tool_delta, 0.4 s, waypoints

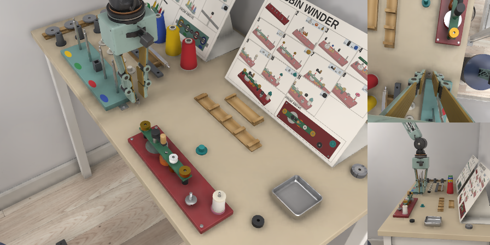R -140 736 857, 0 100 0, -83 0 -56, 25. Camera 1602, -1 71 70, 100 1 0

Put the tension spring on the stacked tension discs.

R500500521500500500500
